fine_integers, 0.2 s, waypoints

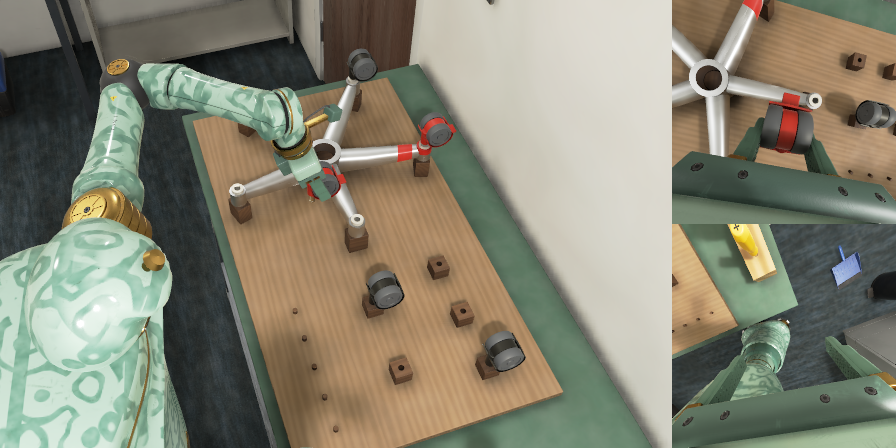R 332 -243 306, 0 0 -100, 0 -100 0, 110. L 431 423 171, 33 5 -94, 16 -99 0, 49. Base. Camera 324 -441 1189, 10 60 -80, 99 -15 1
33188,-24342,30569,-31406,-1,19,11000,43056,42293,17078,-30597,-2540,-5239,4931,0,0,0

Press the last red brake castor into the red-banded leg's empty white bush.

33209,-24373,30554,-31415,0,8,11000,41385,47613,17131,-30540,-2569,-5200,3931,-3,3,2
